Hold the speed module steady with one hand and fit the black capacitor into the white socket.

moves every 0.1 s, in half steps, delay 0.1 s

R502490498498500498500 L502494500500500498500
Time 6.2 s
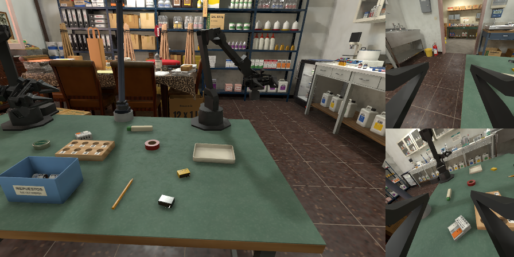C523 R373548438595521525517531407066 L589542464520513403402509481066

L489498489504508494500
L470502470513524489500
L447506447519540483500
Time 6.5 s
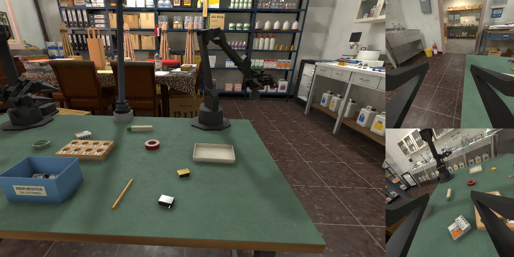C523 R373548438595521525517531407066 L588542463519514403402509482066

L430506430525554477500
L424508422528560471500
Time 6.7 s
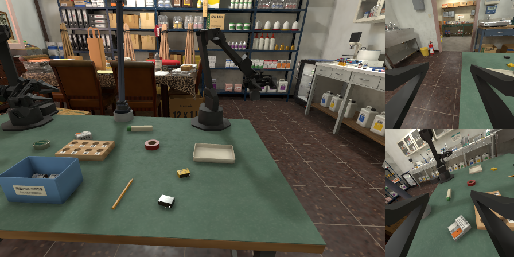C523 R373548438595521525517531407066 L583543459508519402401513494066

L422510422528562469500
L426510422526560467500
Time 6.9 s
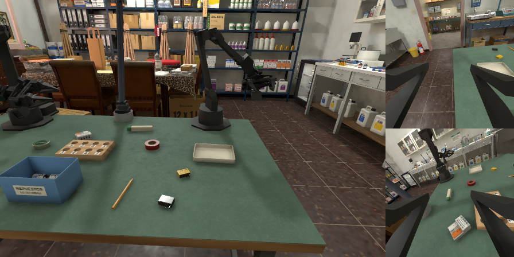C523 R373548438595521525517531407066 L577545452492526404403519513066

L428510424524560465500
L428510422520562463500
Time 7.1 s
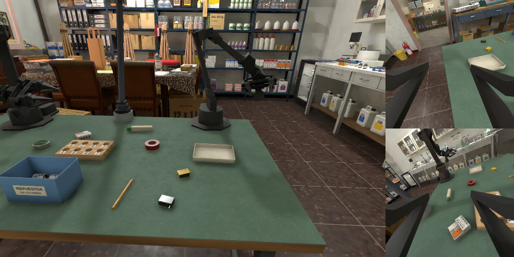C523 R373548438595521525517531407066 L570546446478533408408525531066

L430508422518562463500
L430508422516562461500
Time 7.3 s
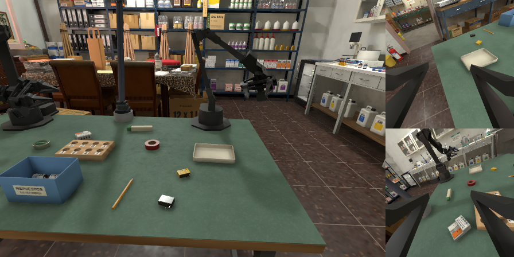C523 R373548438595521525517531407066 L564548440466541415417530548066

L432506422514562461500
L432508424510562460500
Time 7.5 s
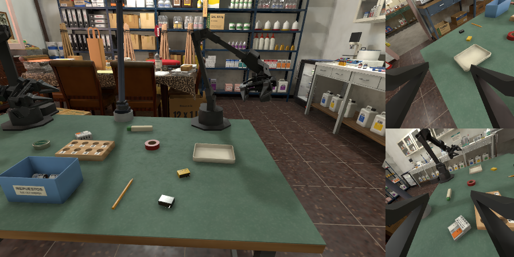C523 R373548438595521525517531407066 L558549434456549425430534563066

L434510424508562462500
L434512424506562462500
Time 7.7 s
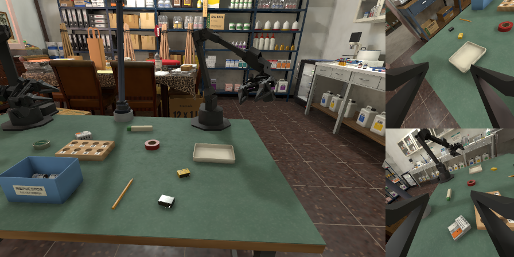C523 R373548438595521525517531407066 L552550428449556435446538575066

L434512422506562462500
L434512420502562462500
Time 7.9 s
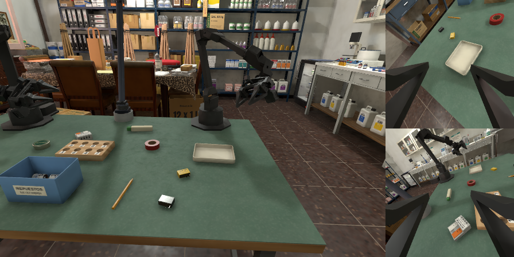C523 R373548438595521525517531407066 L546552422444563446464541584066

L436510420500562462500
L438510423498562462500
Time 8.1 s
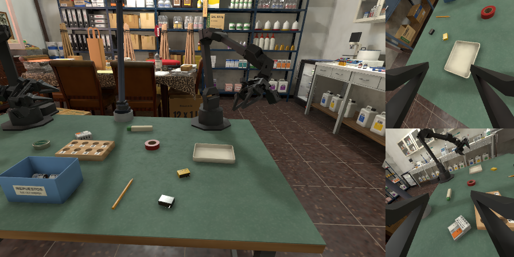C523 R373548438595521525517531407066 L540554417442569457484542589066

L436508422496564462500
L436508420494564462500
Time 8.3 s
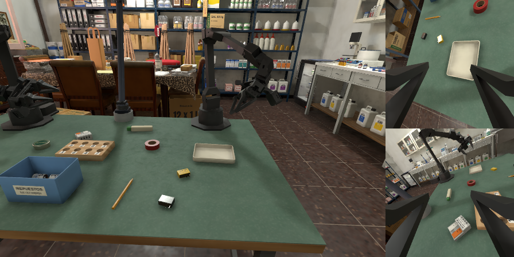C523 R373548438595521525517531407066 L535555411442575468503542591066

L434508418492564464500
L434508416490564465500
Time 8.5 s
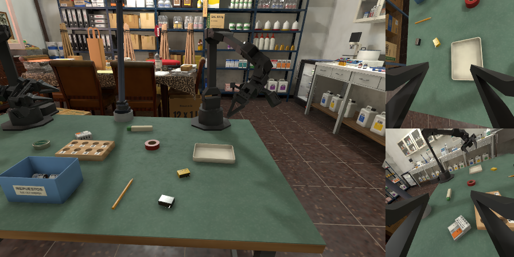C523 R373548438595521525517531407066 L529557405445580478524541588066

L432510416490564465500
L432508416488564465500
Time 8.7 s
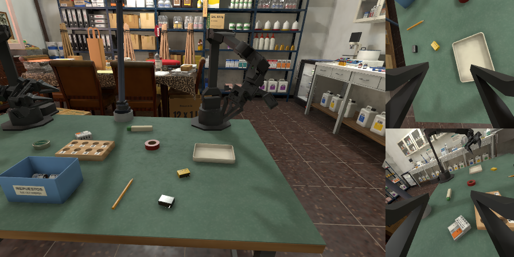C523 R373548438595521525517531407066 L525558400448584484539540583066

L430506416486564467500
L433504414484564467500
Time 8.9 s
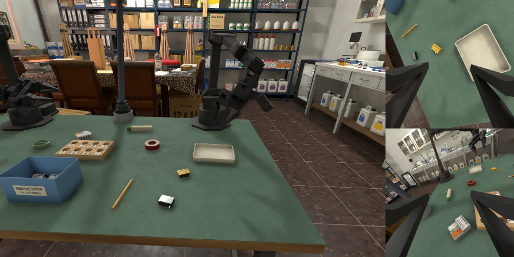C523 R373548438595521525517531407066 L518560393456589492560536571066

L432502416484564469500
L432502416484564469500
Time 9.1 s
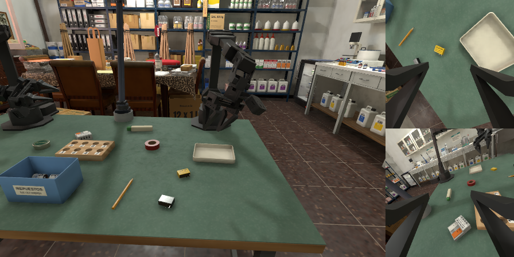C523 R373548438595521525517531407066 L513561386463593496575533557066

L430500416482564469500
L430500416480564471500
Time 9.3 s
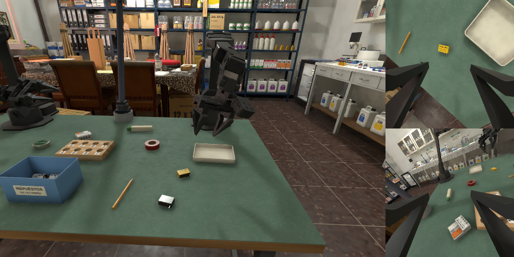C523 R373548438595521525517531407066 L507562380470595499587528541066

L430500416477564473500
L432504416477562473500
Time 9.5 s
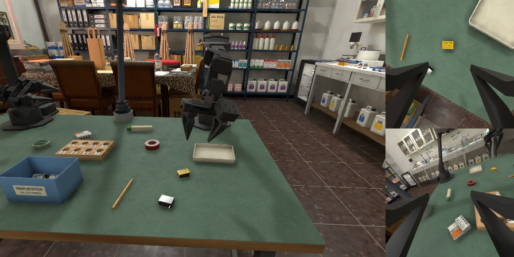C523 R373548438595521525517531407066 L502564373478597499595522523066

L434508416475562473500
L436518418475562475500
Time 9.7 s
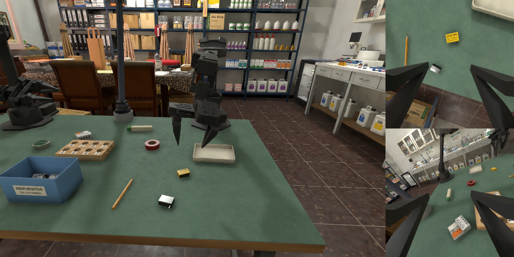C523 R373548438595521525517531407066 L497565367484599497599516505066

L438526421473562477500
L446544427477552481500
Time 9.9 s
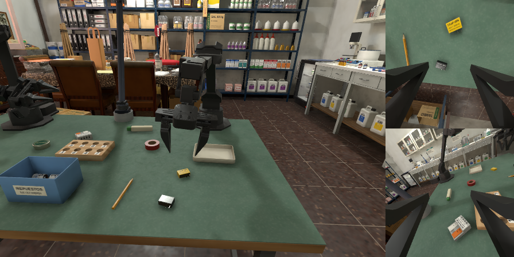C523 R373548438595521525517531407066 L491568361491599494599508486066

L453562435481534487500
L467570450
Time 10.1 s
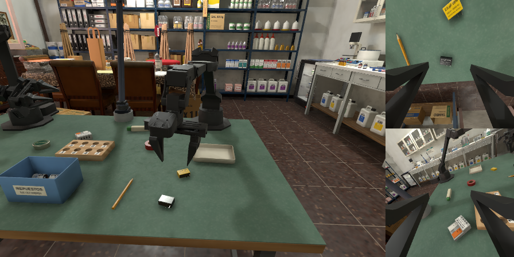C523 R373548438595521525517531407066 L487573356495599490596502471066

L480562467
L491538477
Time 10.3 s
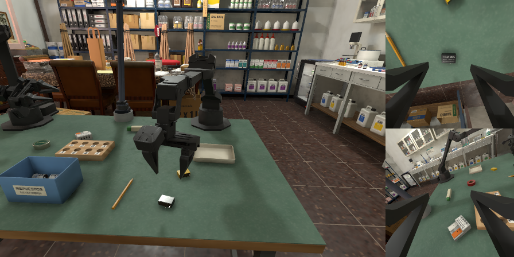C523 R373548438595521525517531407066 L484581353496599488594499467066

L497514486
hold
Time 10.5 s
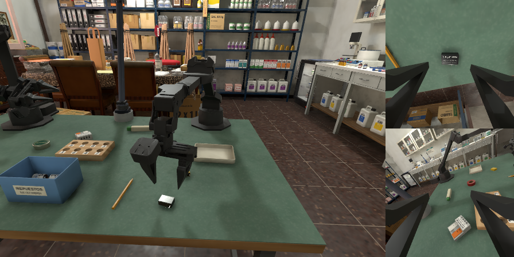C523 R373548438595521525517531407066 L484584351496599487594499467066

hold
hold
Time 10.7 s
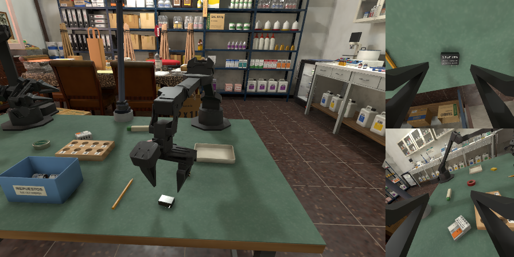C523 R373548438595521525517531407066 L484585351496599486594499467066

hold
hold
L500508492502496500488
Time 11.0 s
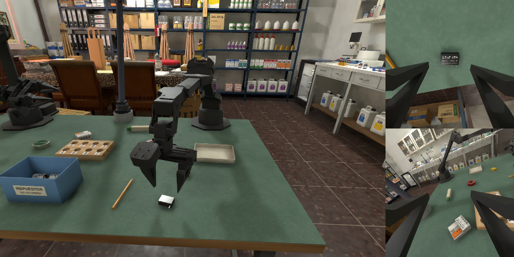C523 R373548438595521525517531407066 L484585351496599486594499467066

L501524488506490500500
L503530486508488500500
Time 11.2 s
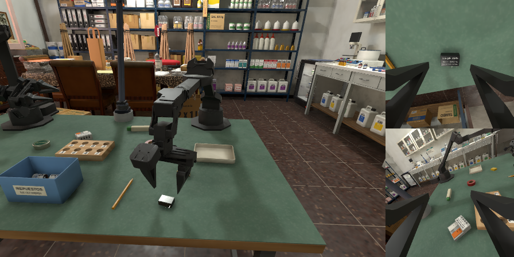C523 R373548438595521525517531407066 L484588351497599489595499468056

L503524484504490500500
L503514484
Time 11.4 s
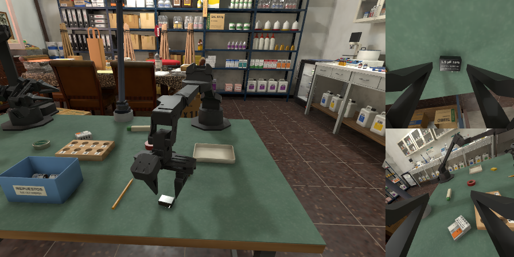C523 R373548438595521525517531407066 L484592350498600492596500471054

L499508484
hold
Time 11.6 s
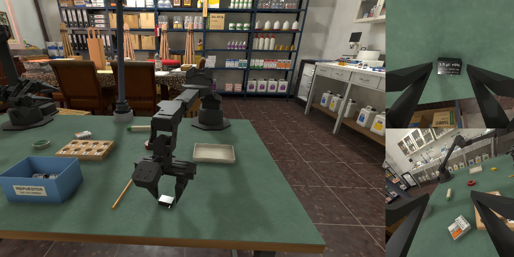C523 R373548438595521525517531407066 L484595350498600492596500472054

hold
hold
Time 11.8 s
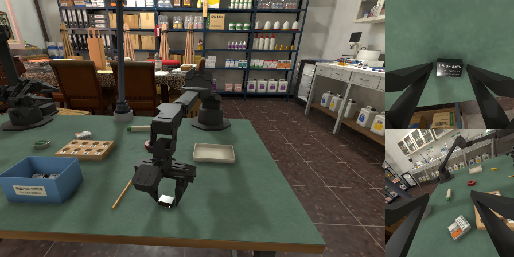C523 R373548438595521525517531407066 L484595349498600492596500472054

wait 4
L497480490
L495478490496500502460
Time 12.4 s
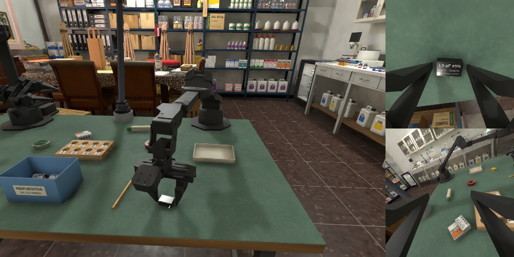C523 R373548438595521525517531407066 L484595349498600492596500472054

L495478490496500502460
L496478492496500502460
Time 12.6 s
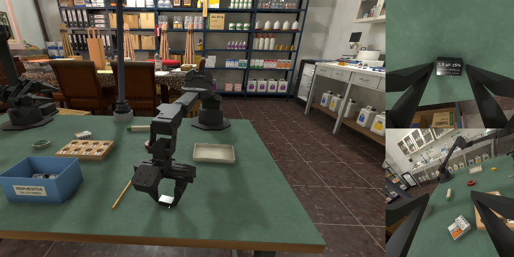C523 R373548438595521525517531407066 L484595349498600493596500472042

L496478492496500502460
L496480492496500502490
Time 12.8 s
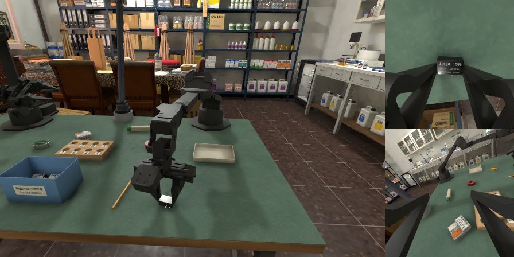C523 R373548438595521525517531407066 L484595349498600493596500472036

L496480492496500502490
L496480494496500502490
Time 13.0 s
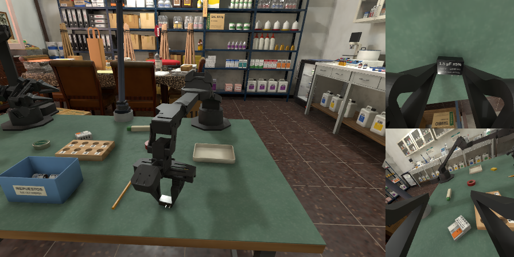C523 R373548438595521525517531407066 L484595349498600493596500472036

L496480494
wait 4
R516492499476482505500 L488470499498498504500
R530494498451464511478 L480458505500496506500
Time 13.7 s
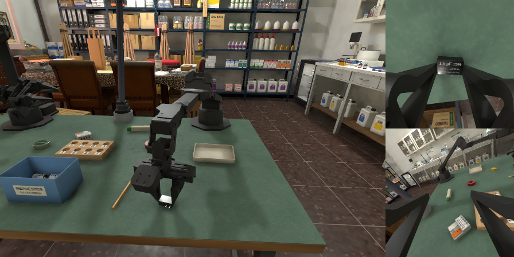C523 R373548438595521525518531407066 L483595349498600493596500472036

R544496494433448514500 L467444514502494508500
R548498493425442514500 L457432520503492510500
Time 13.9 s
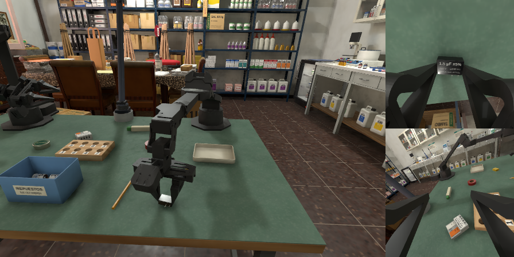C523 R375548438591528531527519406061 L483594350497600495597502474036

R550500493425438514500 L446420529505492512500
R548498493425436512500 L438408535505490516500
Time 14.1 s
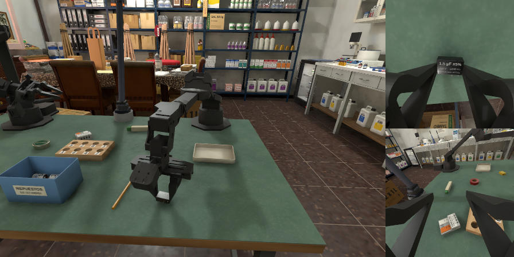C523 R379549437583540539542501409044 L480592352495600498597504477036

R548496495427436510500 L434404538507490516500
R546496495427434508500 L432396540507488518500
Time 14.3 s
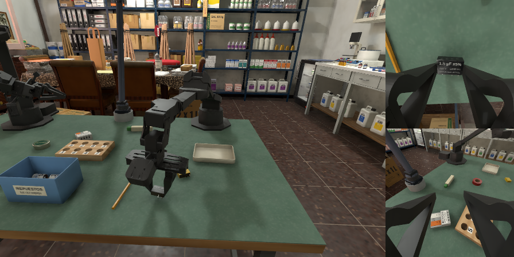C523 R383549437574551544558486419044 L476590356492600503598508480036

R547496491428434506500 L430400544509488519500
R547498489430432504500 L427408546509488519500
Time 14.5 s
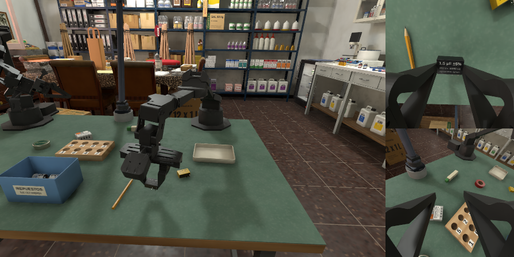C523 R386550437564562545571473435044 L471586360488599508598513485036

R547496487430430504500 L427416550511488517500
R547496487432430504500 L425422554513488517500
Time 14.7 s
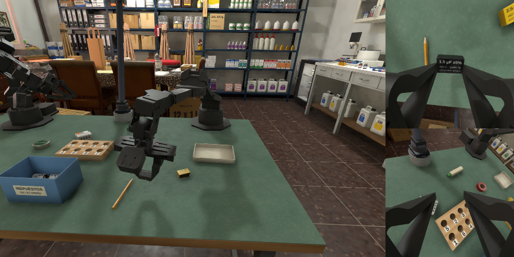C523 R390551436554571544583464456044 L466583364485598513598517490036

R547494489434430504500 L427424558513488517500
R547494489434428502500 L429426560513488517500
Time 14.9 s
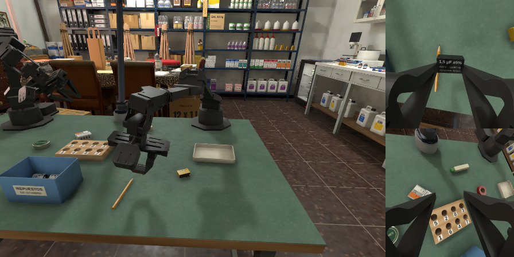C523 R392551435547578541588460475044 L462582368482597517598519494036

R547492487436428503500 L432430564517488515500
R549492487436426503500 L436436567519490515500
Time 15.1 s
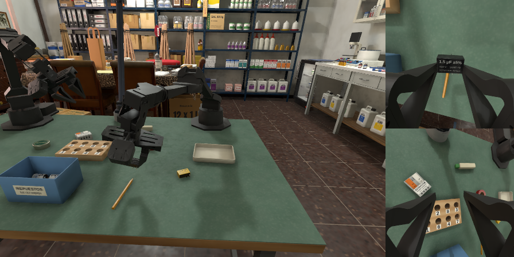C523 R396552434538586535591459500044 L456580372478595522597523499036

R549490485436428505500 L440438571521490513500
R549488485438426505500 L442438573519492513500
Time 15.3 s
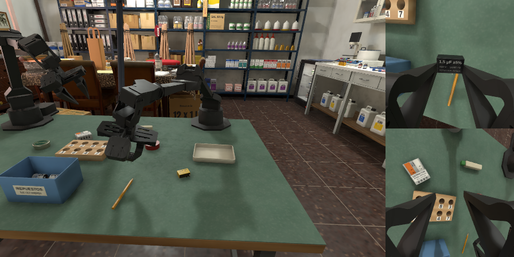C523 R399552433530591527589463526044 L451578378475593528597525505036

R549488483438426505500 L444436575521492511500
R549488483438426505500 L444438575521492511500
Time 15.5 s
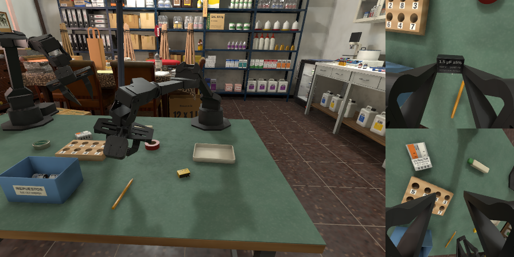C523 R404553432523596514578474556044 L446576385471589535596527511036

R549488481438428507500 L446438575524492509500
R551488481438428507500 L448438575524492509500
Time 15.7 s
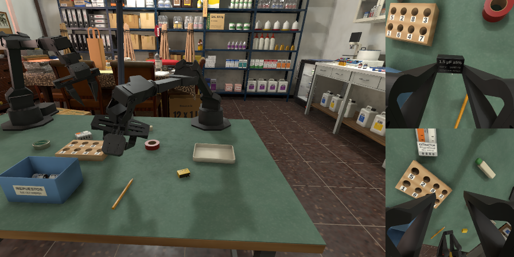C523 R406553431519598505568483571044 L443575389469586540595527514036

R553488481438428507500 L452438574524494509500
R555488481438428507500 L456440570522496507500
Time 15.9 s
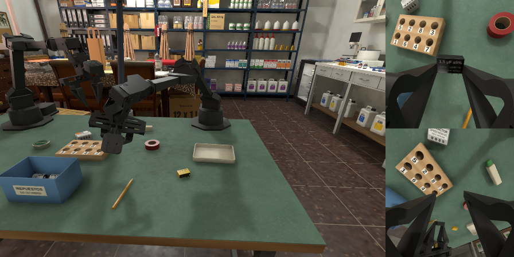C523 R411554430516598489547502588044 L438573397467581548594526521036

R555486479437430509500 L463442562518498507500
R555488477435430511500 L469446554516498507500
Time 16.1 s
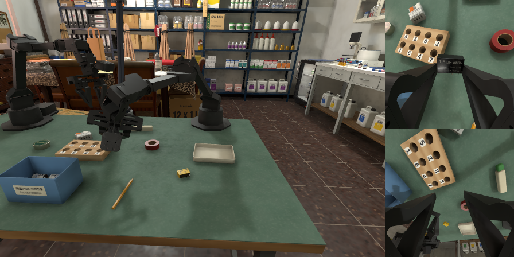C523 R415554428517596477528518594044 L435571402466577553594525524036

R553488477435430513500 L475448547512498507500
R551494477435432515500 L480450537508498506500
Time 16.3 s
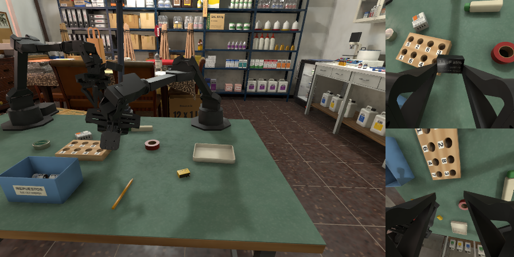C523 R419554427519591464508535593044 L433570406465574558594523526036

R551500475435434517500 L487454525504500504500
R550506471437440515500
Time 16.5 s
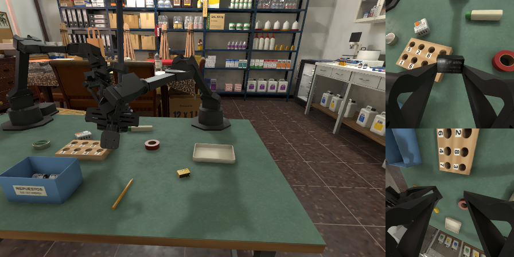C523 R423554425523585453488551585044 L431570409465572560593522528036

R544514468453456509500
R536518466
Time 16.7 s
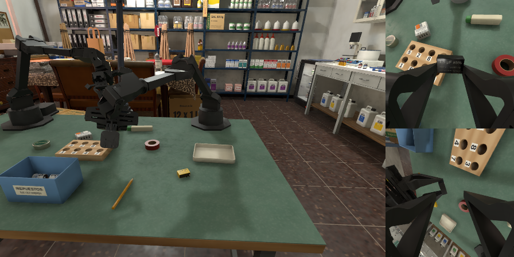C523 R427556423528577443471563572044 L431569410466571561594521528036

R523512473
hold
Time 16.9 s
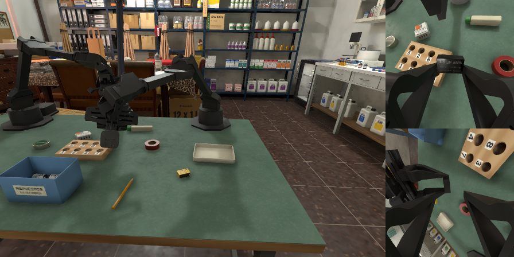C523 R430559421530575441465567566044 L431569410466571561594521528036

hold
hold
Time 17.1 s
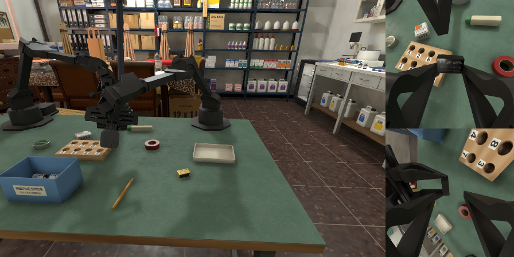C523 R430561420530575440465567566044 L431569410466571561594521528036

R508478496496498496500
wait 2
R517492485494498494488
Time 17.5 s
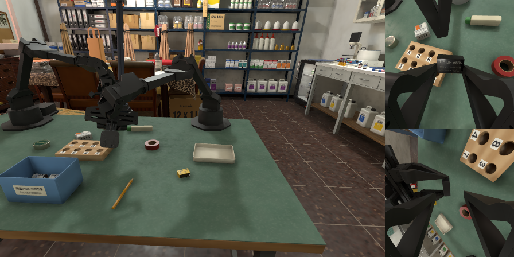C523 R430560419530574440465567565044 L431569410466571561594521528036

R525504473492496492500
R528512465492496492500
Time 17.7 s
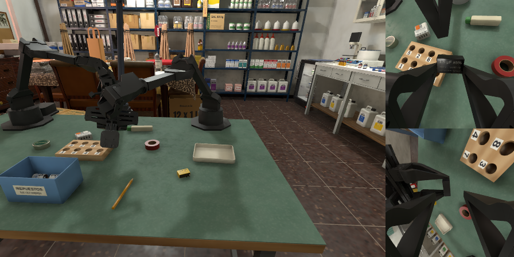C523 R431561419530574440464567565039 L431569410466571561594521528036

R526510463
R522504467494500492500
